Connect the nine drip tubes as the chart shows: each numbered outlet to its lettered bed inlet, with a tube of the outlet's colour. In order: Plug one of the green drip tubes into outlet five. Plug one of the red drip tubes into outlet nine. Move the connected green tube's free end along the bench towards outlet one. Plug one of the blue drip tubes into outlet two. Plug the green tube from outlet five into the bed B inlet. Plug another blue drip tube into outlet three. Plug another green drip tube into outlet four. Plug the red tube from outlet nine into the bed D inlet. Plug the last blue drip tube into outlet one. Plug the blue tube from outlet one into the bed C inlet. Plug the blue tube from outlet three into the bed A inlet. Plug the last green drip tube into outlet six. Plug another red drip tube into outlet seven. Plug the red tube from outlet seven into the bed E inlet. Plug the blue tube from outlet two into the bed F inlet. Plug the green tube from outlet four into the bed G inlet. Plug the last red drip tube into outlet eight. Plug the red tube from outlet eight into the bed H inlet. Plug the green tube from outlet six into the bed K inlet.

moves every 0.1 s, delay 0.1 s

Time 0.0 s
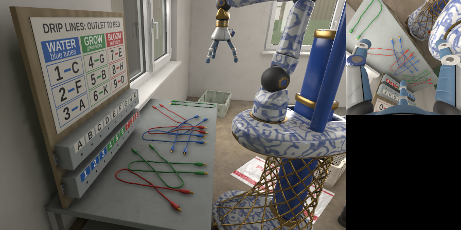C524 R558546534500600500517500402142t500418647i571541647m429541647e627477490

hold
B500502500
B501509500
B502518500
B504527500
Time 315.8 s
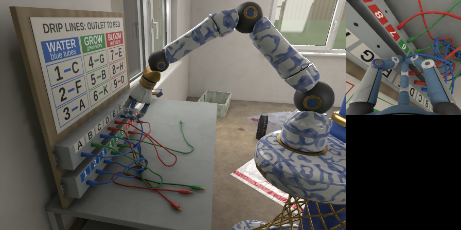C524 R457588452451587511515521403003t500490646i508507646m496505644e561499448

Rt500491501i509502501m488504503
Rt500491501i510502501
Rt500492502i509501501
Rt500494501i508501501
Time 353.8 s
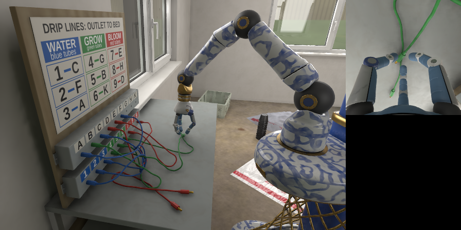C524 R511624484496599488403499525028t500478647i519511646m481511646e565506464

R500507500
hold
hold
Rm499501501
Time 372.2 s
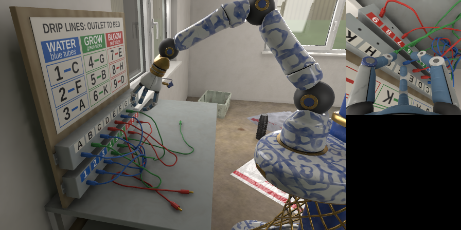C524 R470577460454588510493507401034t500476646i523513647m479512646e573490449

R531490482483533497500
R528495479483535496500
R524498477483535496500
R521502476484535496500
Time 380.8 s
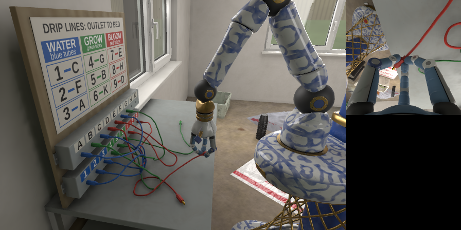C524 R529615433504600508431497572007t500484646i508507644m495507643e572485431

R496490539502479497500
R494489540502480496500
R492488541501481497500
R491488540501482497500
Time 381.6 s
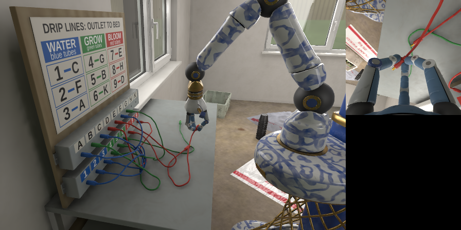C524 R523606466507599513404503527007t500485646i507507644m495507643e575487444

R497498509501498500500t500515492i488490491m510490492
R499499503
Rt500516492
hold
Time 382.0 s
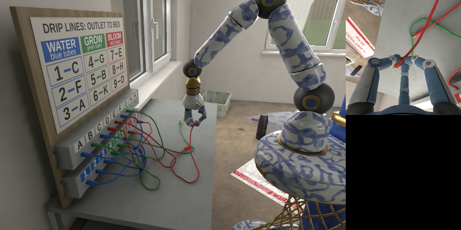C524 R522605470507599514403503525007t500485646i508507644m495507643e575487445

hold
R495499503
R489498506500499500500e497505508
R485497507499494500500e496506511
R483497508498489500500
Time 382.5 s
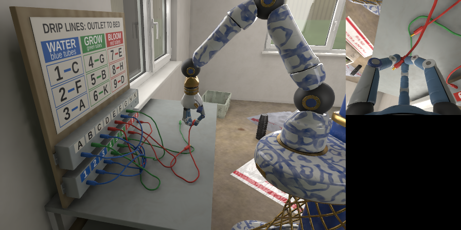C524 R519604472506599514403503523007t500484647i508507644m495507643e574489447

R481497509498485501500
R479497511498481501500
R478496511498476500500
R477497511498473500500
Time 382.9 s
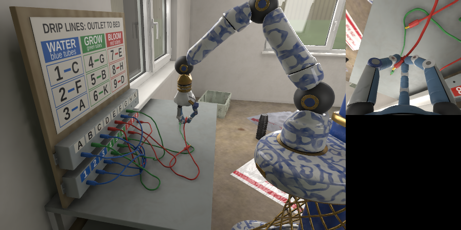C524 R511603476503599512400503498007t500484647i508507644m495507643e572493453

R476498510498469501500t500518490i485489489m512488490
R473498510498466502500t500520489i482488487m515487488
R472500508499464502500t500522488i480486485m517486486
R470502505500462502500
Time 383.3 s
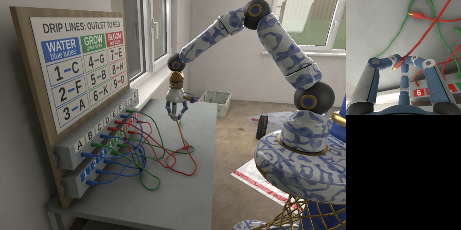C524 R500602480497599510412502452007t500485646i508507644m495507643e569499460

R470503502500461502500
R469505499500461502500
R468508497501461503500
R467510496502463504500e487526513
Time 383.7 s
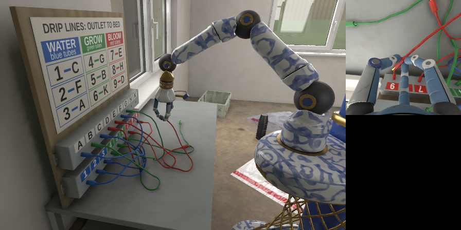C524 R486604481491599506452501412006t500485646i507507644m495507643e564509466

R469511495502468504500e486526510
R472512496502475503500e485524506
R475514497502485502500
R477516498501494501500
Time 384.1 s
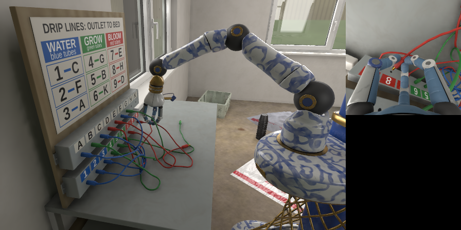C524 R473609479485599503494502400006t500485646i507507644m495507643e557520469

R482517500
R487515501t500520489i483488487m515487488
R494509501t500518491i484489489m513488490
R498503501t500516492i487490491m510490492
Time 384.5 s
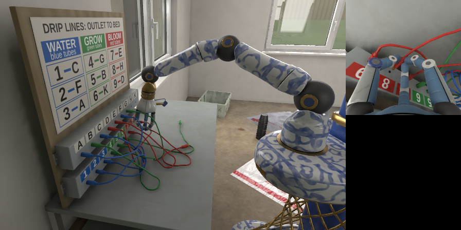C524 R466616479485599503496503400007t500485646i507507644m495507643e552527468

R500499501500500501500
R500499500
hold
R499499500t500517491m511489491
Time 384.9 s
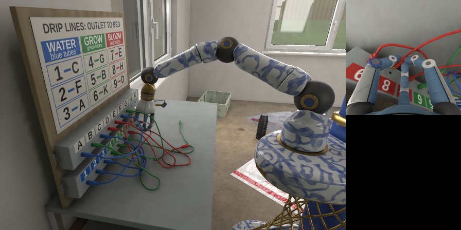C524 R466616479484599503496503400007t500485647i507507644m495507643e552527468

R496497501500498498500i486489490m512489491
R493495501500497497500
R493497500500498497500
R495498501
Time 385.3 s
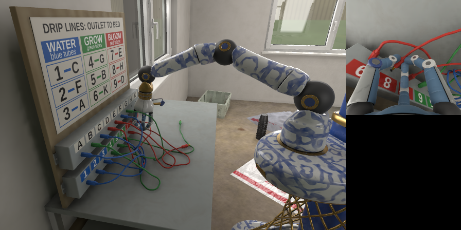C524 R464614479487599503499502400007t500485647i507507644m495507643e549530466

R496501501
R495501501
R495499501501500502500
R496497501501500505500
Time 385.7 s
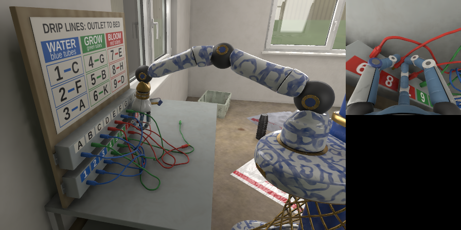C524 R462615480487599503499503400007t500485647i508507644m495507643e547532465

R496496501501500507500
R495496501502500509500t500520489i483488487m515487488
R495497500502500510500t500522488i480486485m516486486
R495497500502500511500t500524486i478485482m519485483
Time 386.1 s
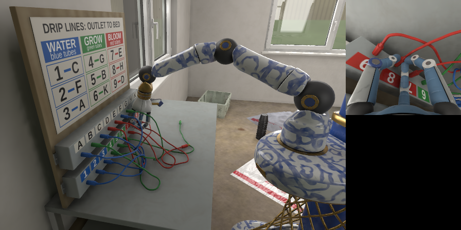C524 R460614480476597505499505400007t500485647i508507644m496507643e552527467

R494498500502500511500
R494498500502500510500
R493498500502500509500i478485483
R492498500502500509500
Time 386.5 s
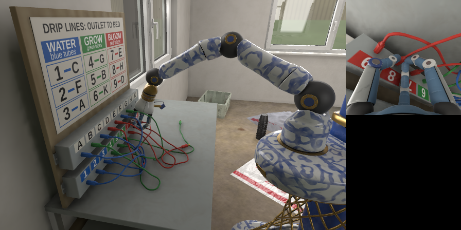C524 R459614480464593508498508400006t500485646i508507644m498507643e555522468

R492499500502499509500
R493498500501499508500
hold
hold
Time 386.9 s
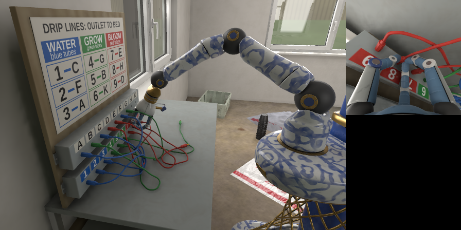C524 R459614480456589509497509400006t500485646i508508644m499508642e557519468

R493499500
hold
hold
hold
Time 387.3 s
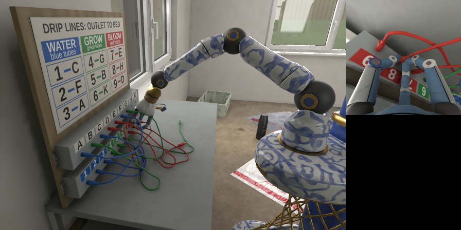C524 R459614480456589509497509400006t500485646i508508644m499508642e557519468

R497499499
R501499498m515485486
Rt500517491i484488489m509488491
Rt500506497i498496498m495496500
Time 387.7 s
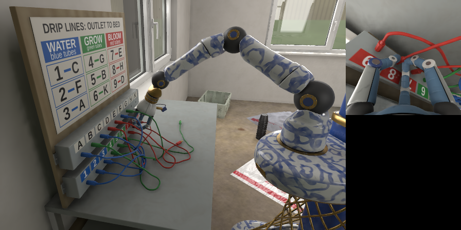C524 R459614480455589510497509400006t500485646i507507644m499507642e558518468

Rt500497500i508502503m486502504
R499499499t500496500i510503503m483503505
Rt500497500i511503503m484504505
Rt500498500m493502502
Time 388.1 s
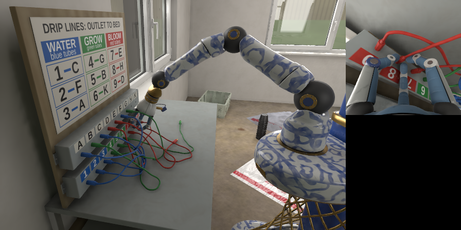C524 R459614480455589509497509400019t500481647i515509646m487509646e558518468

Rt500499500i502500500
Rt500501500i499500500
Rt500501500m495501502
hold
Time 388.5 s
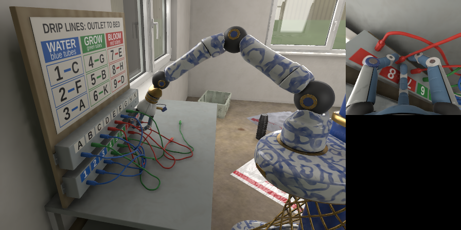C524 R459614480455589509498509400021t500481647i517510647m486509646e558518468

Rm494501502
hold
Rm494501501
Rm493501501
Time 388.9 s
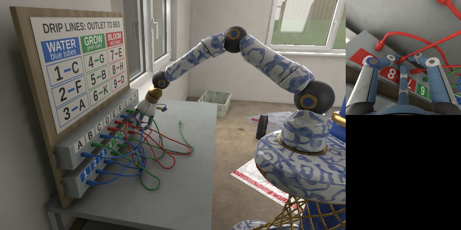C524 R459614480455589509498509400022t500481647i517510647m485510646e558518468

hold
hold
Rm493501502
Rm492501502
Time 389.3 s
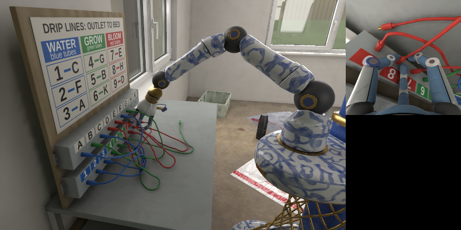C524 R459614480455589509498509400022t500481647i517510647m485510646e558518468

hold
R499499499
R501493499500501500500
R503485498499502499500m492500502
R510482498497506497500
R518483497494510496500
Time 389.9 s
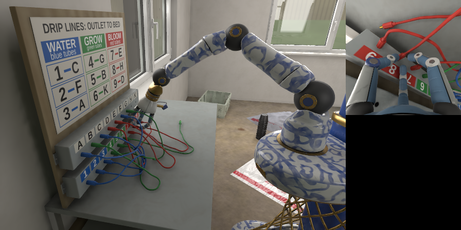C524 R461609479457590509494508400026t500481647i517510647m478510648e560514468

R528487496491516493500m502500500
R536492494489521490500m505500499e514484498
R541497491489525488500m506500499e513484496
R544500488489527487500e510484492
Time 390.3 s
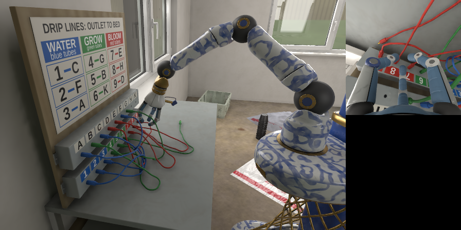C524 R476605477470595507465496406024t500481647i517510647m481510647e566507466

R539504485491524488500
R531508483493520490500
R522511482496513493500
R515513483498507496500
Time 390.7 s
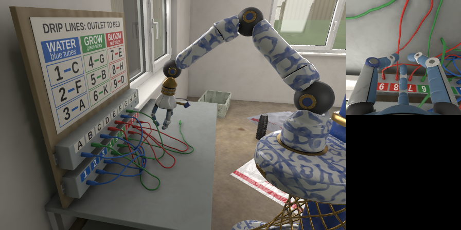C524 R490608470484599504439493421023t500481647i517510647m483510647e567502462

R507515484499503498500
R502515487
R500510492
hold
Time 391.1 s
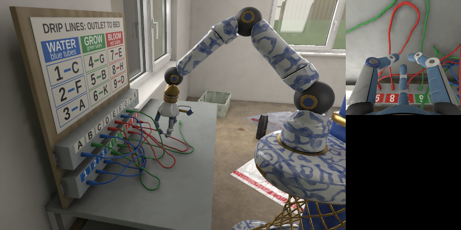C524 R492614464486599503437494423023t500481647i517510647m483510647e565502460

hold
hold
R499508500500499500500
R498517500
R498523501500498500500
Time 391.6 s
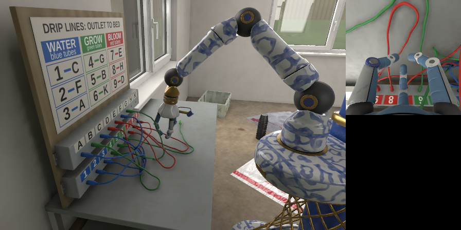C524 R492617464486599503437494422023t500481647i517510647m483510647e563504460

R498523501
R499520500
R499515500
R499508500
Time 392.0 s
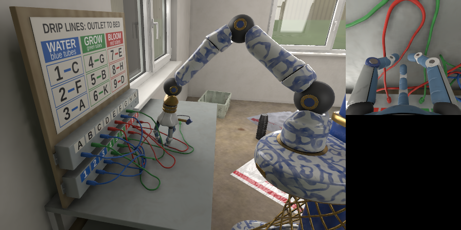C524 R491626464486599503439494421023t500481647i517510647m483510647e559509462

hold
hold
Rt500505500i496497500m505497500
hold
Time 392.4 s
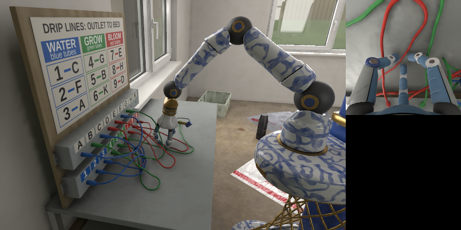C524 R491627464486599503439494421021t500482647i516510647m484509647e559510462

Rt500505500i495497500m505497500
Rt500505500i495497500m506497500
Rt500505500i495497500m505497500
Rt500505500i495497500m506497499
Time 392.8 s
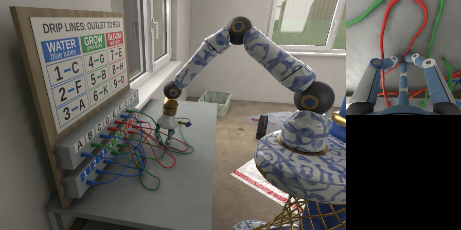C524 R491627464486599503439494421007t500489647i510506647m490506647e559510462

Rt500505500i495497500m506497499
Rt500505500i495497500m505497500
Rt500506500i495497500m505497500
Rt500507499i494496499m506496499
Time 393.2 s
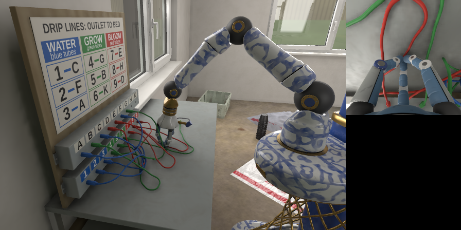C524 R491627464486599503439494421000t500493648i507504648m494504648e559510462

R501500501500503500500m504497498
R502499502500509499500t500510494i487493492m513493492
R504498504500514499500t500517490i479488485m521487485
R504498504500517499500t500521487i474484480m527484480
